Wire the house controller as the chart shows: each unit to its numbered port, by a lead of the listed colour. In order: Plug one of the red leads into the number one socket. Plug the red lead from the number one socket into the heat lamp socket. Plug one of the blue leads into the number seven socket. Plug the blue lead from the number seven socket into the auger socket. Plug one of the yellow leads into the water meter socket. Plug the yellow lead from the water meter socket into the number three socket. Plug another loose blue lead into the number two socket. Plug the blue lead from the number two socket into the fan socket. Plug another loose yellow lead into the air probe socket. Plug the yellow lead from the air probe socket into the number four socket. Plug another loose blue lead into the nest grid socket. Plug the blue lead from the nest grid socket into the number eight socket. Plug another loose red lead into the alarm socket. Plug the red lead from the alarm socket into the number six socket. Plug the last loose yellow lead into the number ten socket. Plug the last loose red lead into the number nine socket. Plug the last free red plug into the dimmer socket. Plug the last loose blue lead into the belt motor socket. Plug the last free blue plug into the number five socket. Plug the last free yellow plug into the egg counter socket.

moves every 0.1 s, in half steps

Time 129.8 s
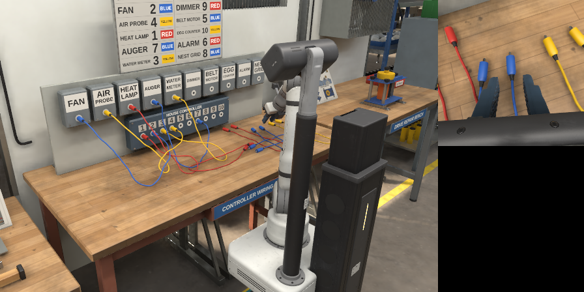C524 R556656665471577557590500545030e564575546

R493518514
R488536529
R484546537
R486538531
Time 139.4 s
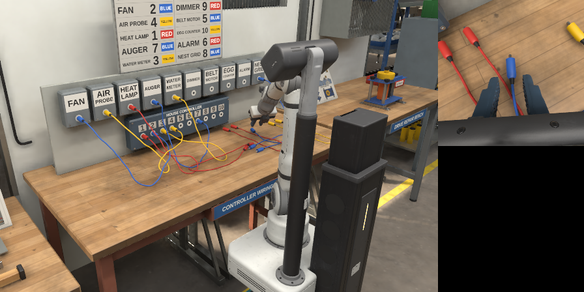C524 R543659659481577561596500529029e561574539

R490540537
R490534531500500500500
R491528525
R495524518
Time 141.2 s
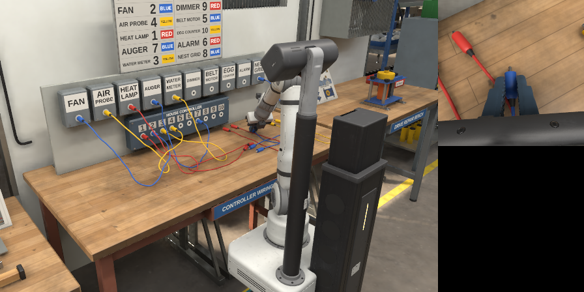C524 R540668666481577561596501529014e560576550

R501448446
R493446442
R492462458
hold
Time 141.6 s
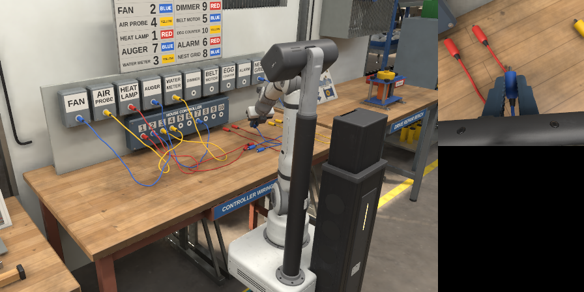C524 R540658656481577561596500529014e561574537

hold
hold
hold
R471486484500488500500
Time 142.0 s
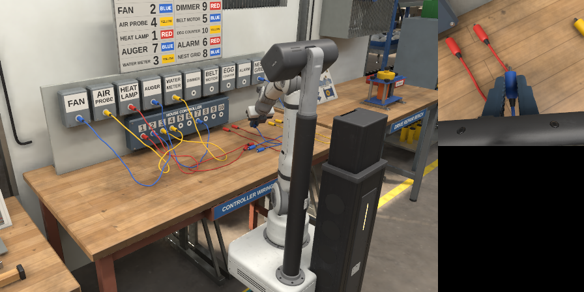C524 R540658656481577560596500529014e561574536

R440476465500478500500
R414474459500472500500
R402484465500472500500
R394488472500472500500
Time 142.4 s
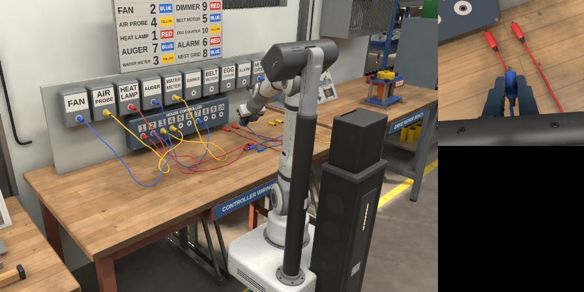C524 R525654649472578557589500545014e561573532

R394488470500472500500
R400488473500470500500
R409488479500470502500
R419490488498478502500
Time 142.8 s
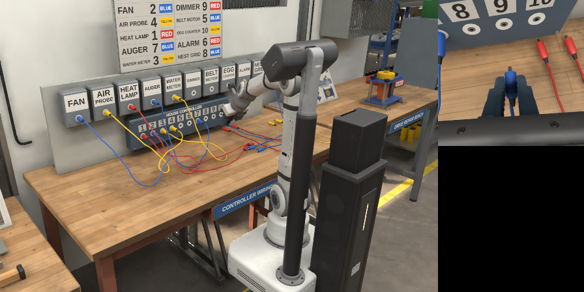C524 R505652644462578550579499561014e560573533

R430494496498486502500
R446496507500494500500
R463498514
R479498513
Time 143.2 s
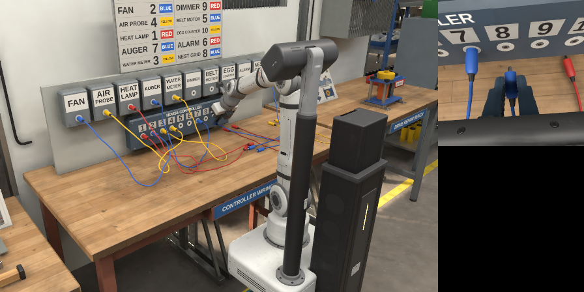C524 R494651645459578547575500566014e557574538

hold
hold
hold
hold
R500498500
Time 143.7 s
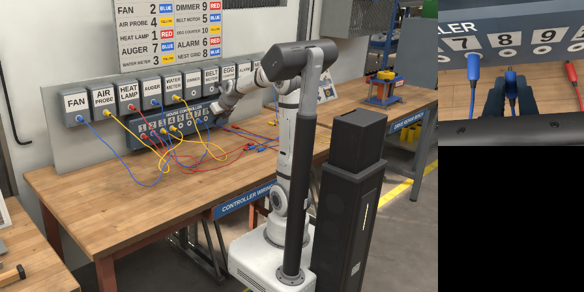C524 R493651645459578547575500566014e556574539

R498494502
R494492504
R492490504
R492492504
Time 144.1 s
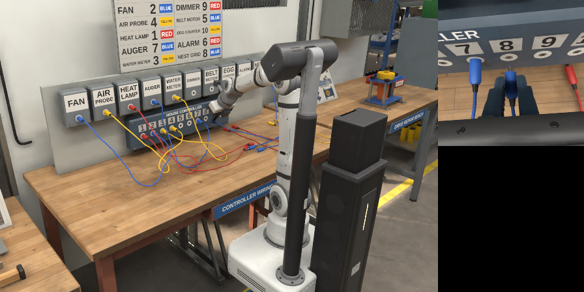C524 R492649646459578547575500566014e556574540

R494494506
R492498508
R493498510
R490500509
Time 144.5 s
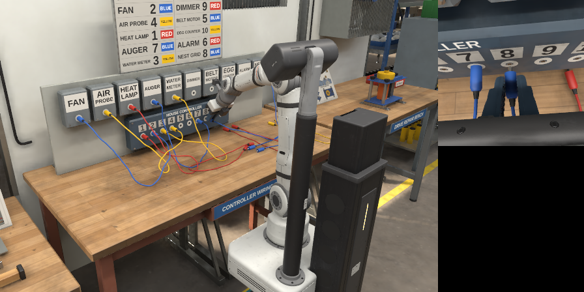C524 R490648648459578547575500566014e555574541

R492500508
R492500508
R493500510
R491500511
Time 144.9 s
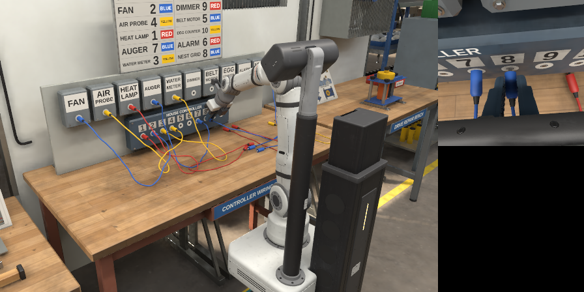C524 R489649649459578547575500566014e554574543

R491500513
R491500513
hold
hold
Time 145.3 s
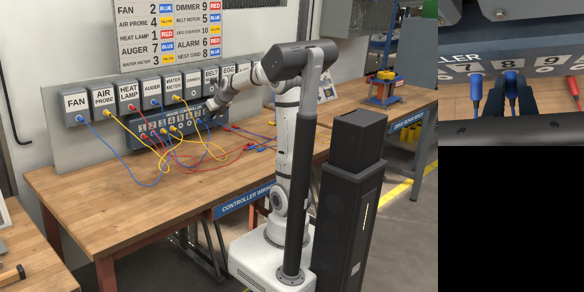C524 R488649650459578547575500566014e554575544

hold
hold
R500500502
R502500498
R504500498
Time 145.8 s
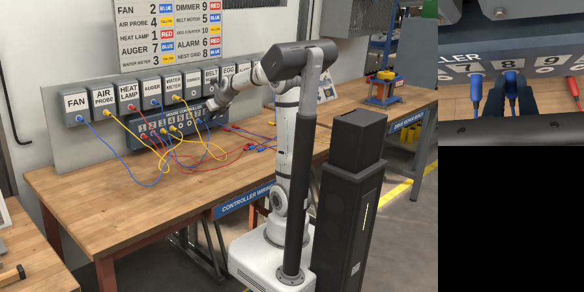C524 R488649650458578547575500566014e554575544

hold
hold
R500500500500500500500
hold
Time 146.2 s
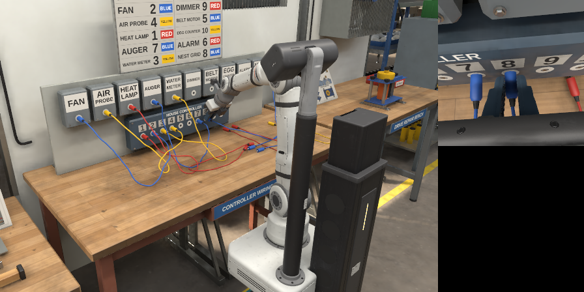C524 R488649650458577548575500566014e554575544

hold
hold
R500500500500500500515
hold
hold
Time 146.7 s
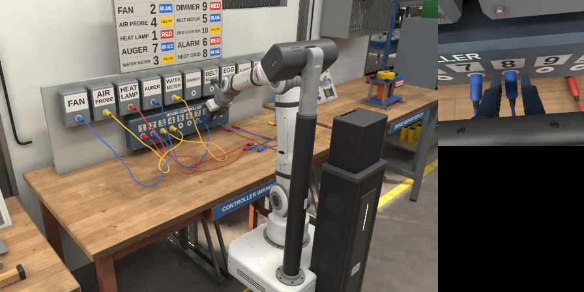C524 R488649650458577548575500566028e554575544

hold
R506492496
R519476485498500500500
R541462482498500498479
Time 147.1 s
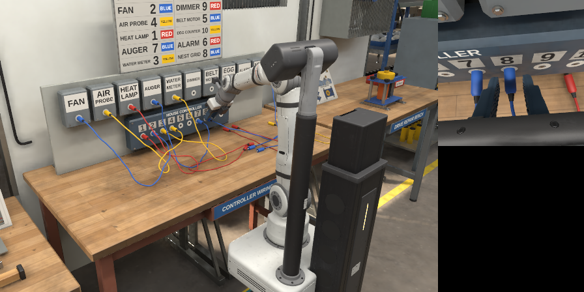C524 R491646648458578547575500566029e555574542

R566460494498498498500
R585470515496496496500
R596486535494494496500
R599496545494492494500
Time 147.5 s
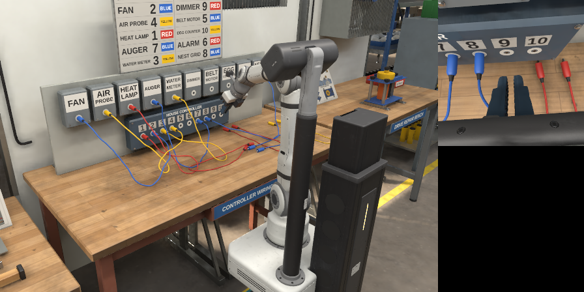C524 R507641652458580543573501569007e558574539

R599504551496492494500
R595504549496494494500
R587506545498496496500
R574504540498496496500
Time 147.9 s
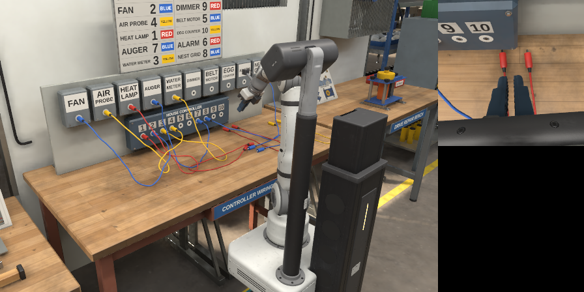C524 R526642661459582539569501572007e560575547

R560504531498496498500
R541502524498498498500
R521502513
R506500504500500498500
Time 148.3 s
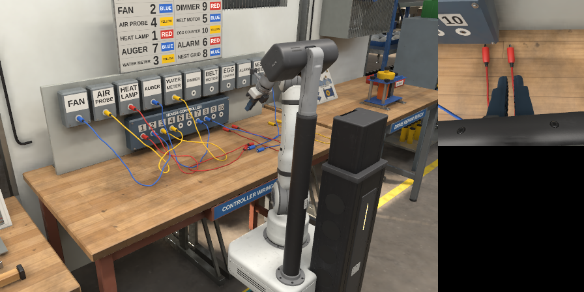C524 R533642665459583538568501573007e561576552

hold
hold
R490518509500500500523
R479538519
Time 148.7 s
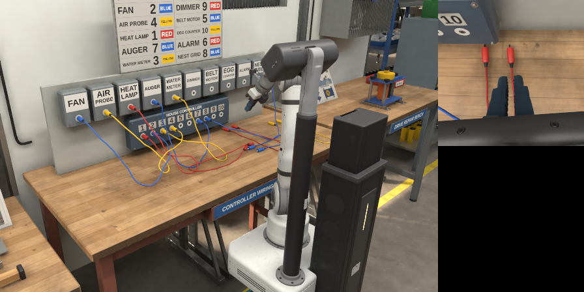C524 R532644666459583538568501573007e561576552

R469558528
R466564532
R466566532
R468564530
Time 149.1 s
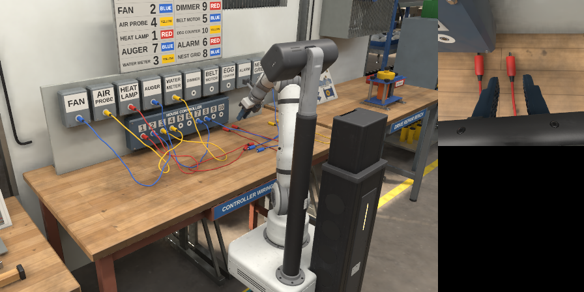C524 R525657673459583537568501573030e559579561

R473554524
R479544519
R483534517
R487528513
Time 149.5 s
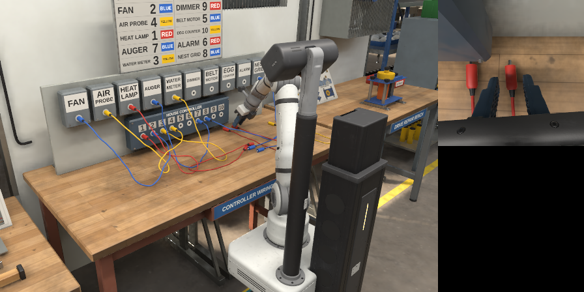C524 R521666676459583537568501573030e557581568

R489522511
R492518506
R494510504
hold
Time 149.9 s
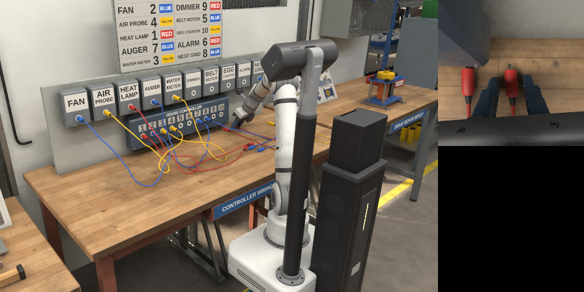C524 R519669678459583537568501573030e556583571

hold
hold
R502498500500500500470
hold
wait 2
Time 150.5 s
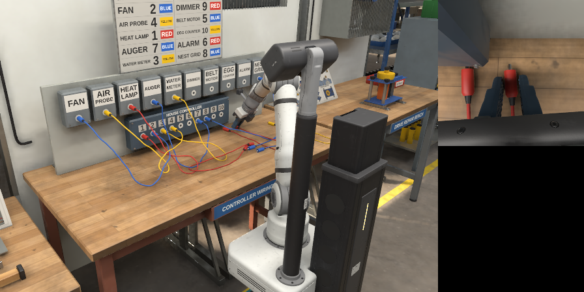C524 R520669678459583538568501573015e556583571

hold
hold
R506490494
R517470483
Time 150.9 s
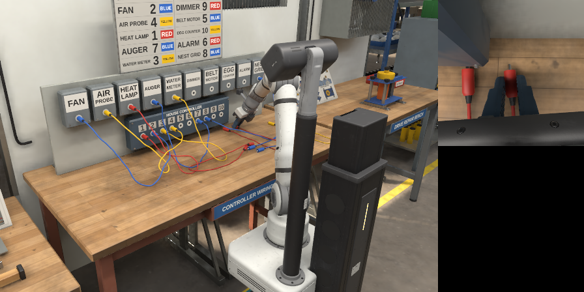C524 R520668677459583537568501573014e556583571

R532446470
R540432460500498498500
R546420455500500498500
R547412453
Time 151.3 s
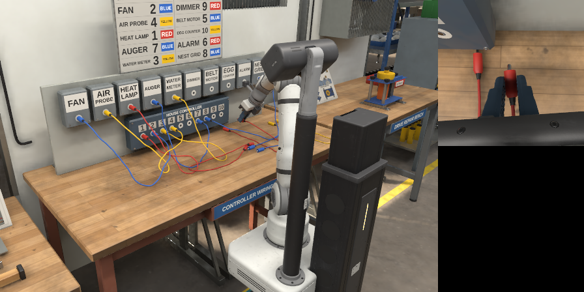C524 R527656670459583538568500573014e559578560

R547408453498504500500
R546404457498504500500
R543402474500506500500
R538400500500506500500
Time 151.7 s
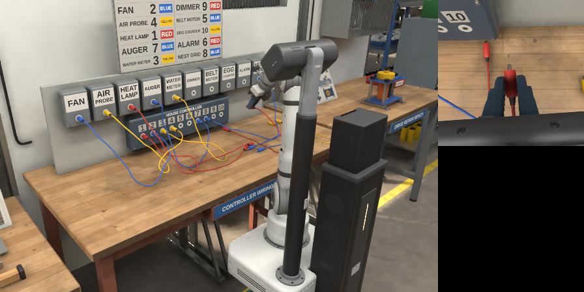C524 R537636662460583539570500571014e561575547

R528408535500508500500
R514422565500508500500
R502440580500506500500
R492458581500506500500
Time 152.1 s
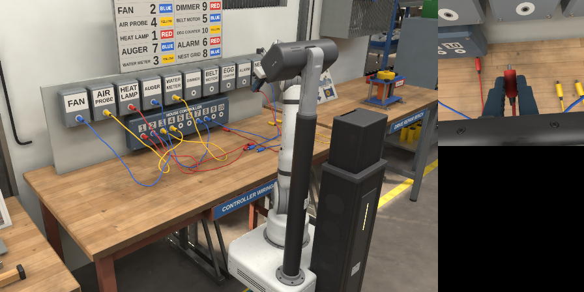C524 R540620673463584540574500568014e562577556

R486478569
R479494551
R482502531
R491502515
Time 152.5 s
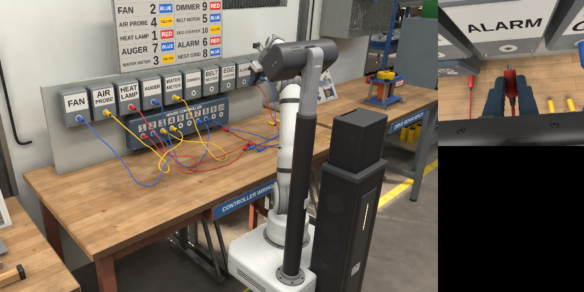C524 R537617684463584541575500566014e561581567

hold
hold
hold
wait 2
R498500500
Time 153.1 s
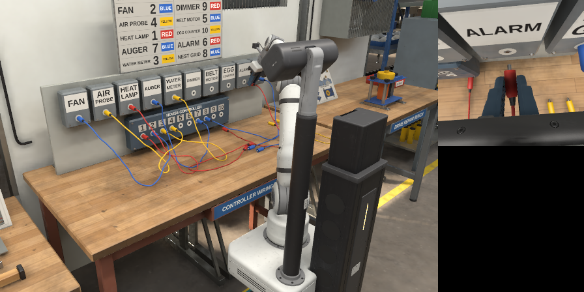C524 R537618684463583541575500566014e561581568

R494498504
R492496506
R492496506
R492496506
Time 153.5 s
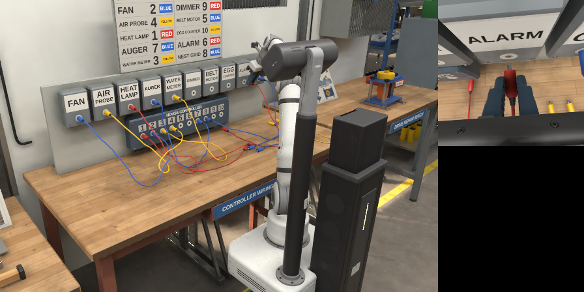C524 R535617685463583541575500566014e560582569

R492498508
R493500510
R493500510
R490500509
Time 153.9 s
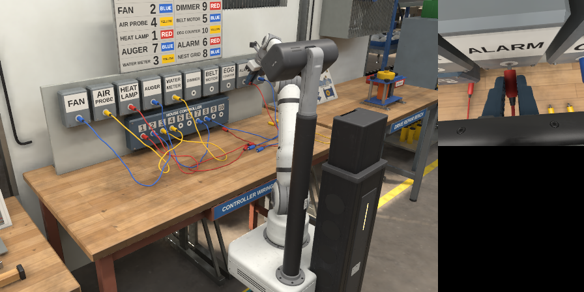C524 R534617687463583541575500566014e560583571

R490500509
R491500511
R491500511
R489500511
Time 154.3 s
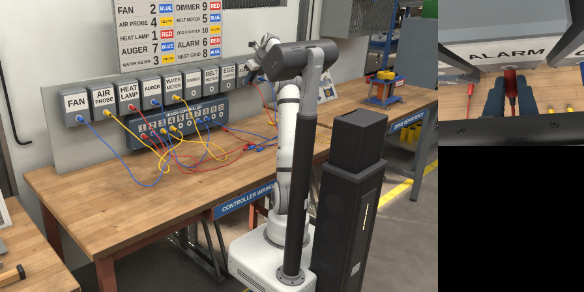C524 R533617688464584540575500566014e559584573

R489500513
R489500513
hold
hold
R498500502
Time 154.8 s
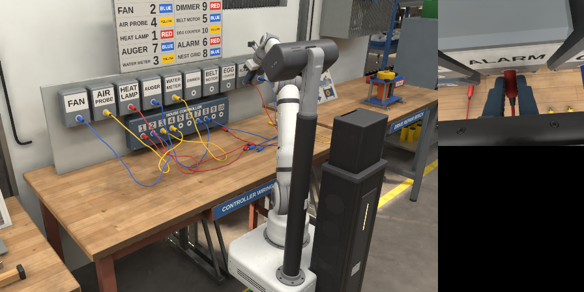C524 R532617689464584540575500566014e559584574

R502500498
hold
hold
hold
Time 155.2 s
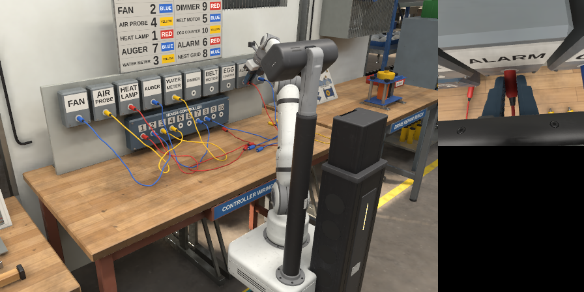C524 R532617689463583541575500566014e559583573

R502500498500500500516
hold
hold
hold
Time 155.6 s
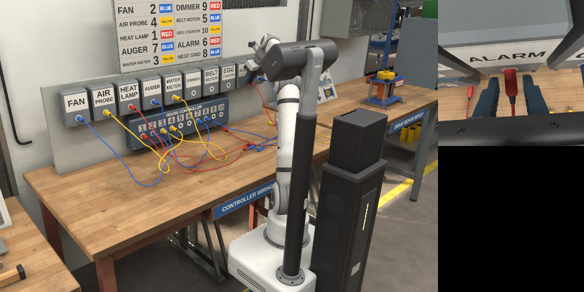C524 R533617689463583541575500566030e559583573

R504494494
R511480481
R516470461498502500478
R508476433498504500500
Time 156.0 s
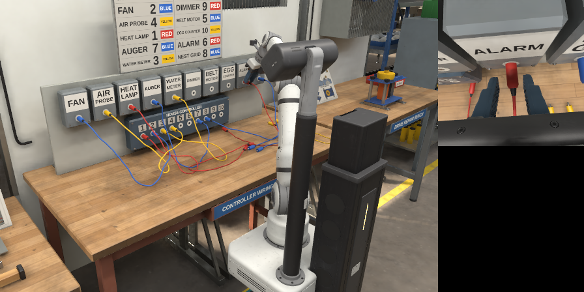C524 R534614685463583541575500566027e560582569

R493496414500508500500
R479518403500512500500
R471534403500514500500
R467544404500514498500
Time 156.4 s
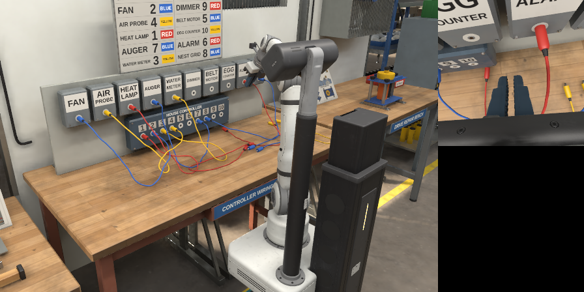C524 R531616667466583544580501560007e560575549

R467544408500514500500
R469540416500512500500
R474534427498510500500
R477528441498508500500
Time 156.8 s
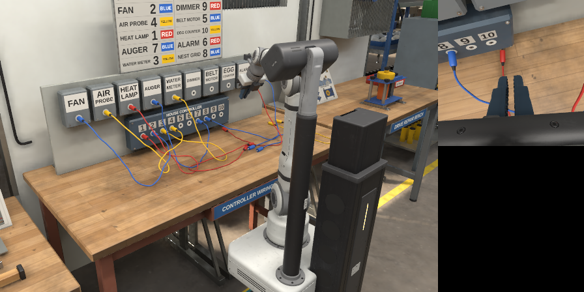C524 R525625650471583547585500553007e561573531

R484520459
R491512478500502500500
hold
R500500500
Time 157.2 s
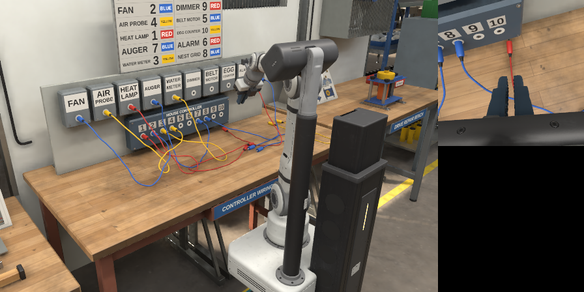C524 R523628644472583548586500551007e562573526

hold
R500498500500500500523
R495514510
R485536523
R476564537
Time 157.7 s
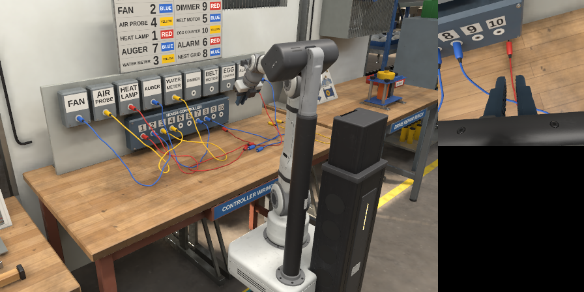C524 R522630646472583548586500551016e562573528

R470578546
R467588552
R465592556
R465590554
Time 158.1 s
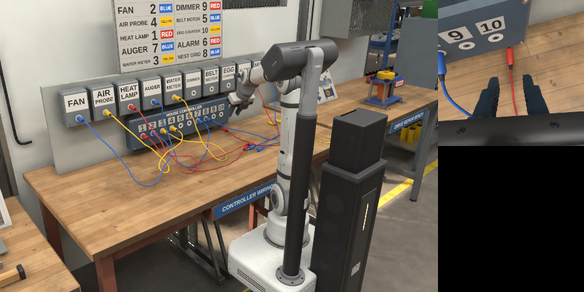C524 R515647656472583548586500551030e558574542

R469584550
R474570541
R480556533
R485542525
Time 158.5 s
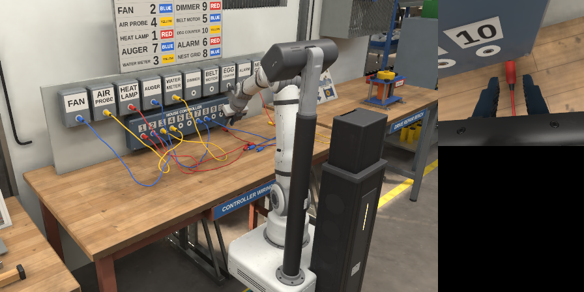C524 R510662665472583547586500551030e553577555

R489532521
R493524514
R493518510
R496512506
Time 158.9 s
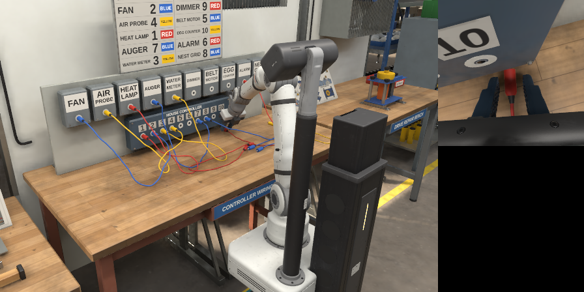C524 R508668668472583548586500551030e551579560

hold
hold
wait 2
R500500500498500500470
hold
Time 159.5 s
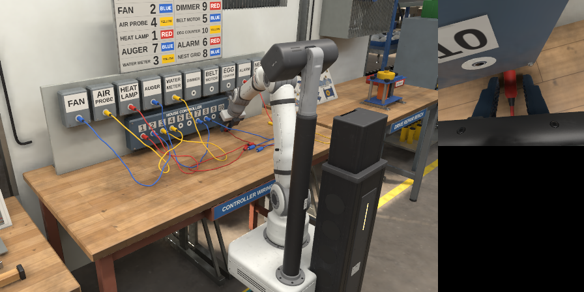C524 R508669668472583547586500551030e551579561

hold
hold
hold
hold
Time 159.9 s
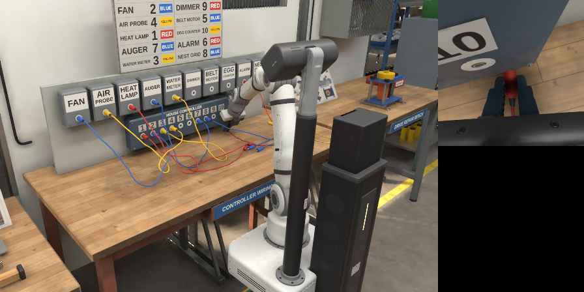C524 R508669669472584547586500551014e551579561

R502492494
R511474481
R520452467
R529434452
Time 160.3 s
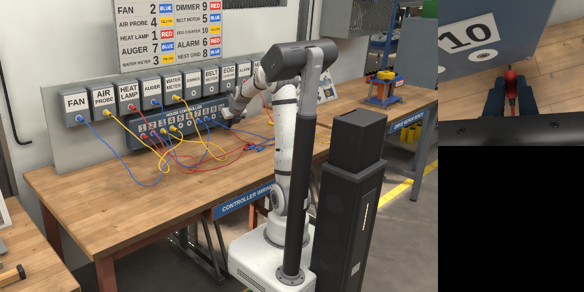C524 R510664665472584547586500551014e553578556

R533422446
R537412442500498500500
R537406440500494500500
R535404438498492500500
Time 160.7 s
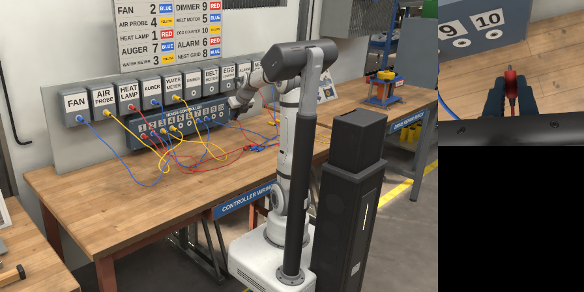C524 R517647654471583547585500552014e559574540

R523410437498492500500
R492430430500490498500
R456458426500488498500
R424496434500488500500
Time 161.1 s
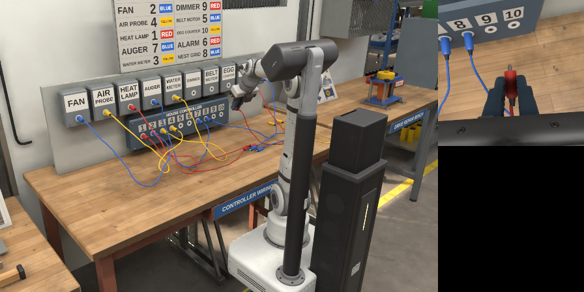C524 R516633640468583545582500558014e563573526

R407524445498490502500
R399538450498492500500
R399538453500492500500
R398542460500490502500
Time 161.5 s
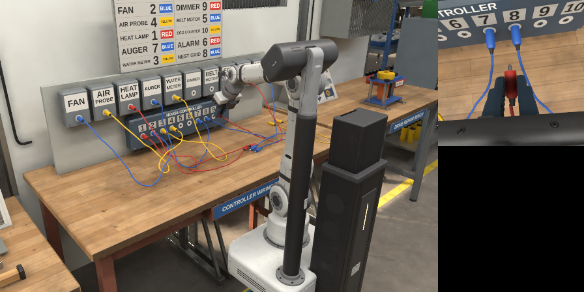C524 R497639629466584543578499562014e564573526

R402544471500490502500
R413544493
R429540512
R449532523
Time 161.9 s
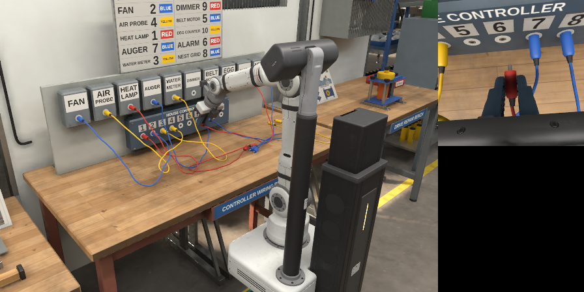C524 R480647627464584541575500566014e558573534

R469522524
R487510515
hold
hold
